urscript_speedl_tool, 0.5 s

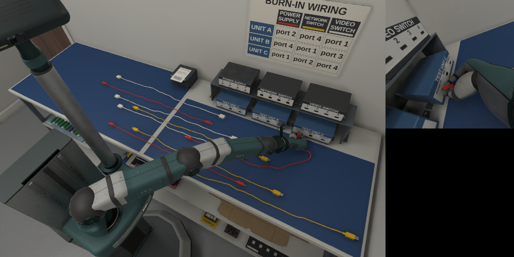R 401 928 658, 39 42 82, 83 23 -51, 0, tips 9 37 124, 17 56 127, 7 45 63. Base. Camera 1819, -8 78 62, 100 10 0

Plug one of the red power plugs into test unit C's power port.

speedl(in_tool([0.003, -0.008, 0.016, 0.01, 0.00, 0.00]), a=5)
rq_move(255)
set_thumb([-0.002, 0.000, 0.002])
set_index([0.000, 0.000, 0.000])
set_middle([0.000, 0.000, 0.000])
set_base([0.000, 0.000, -0.002])
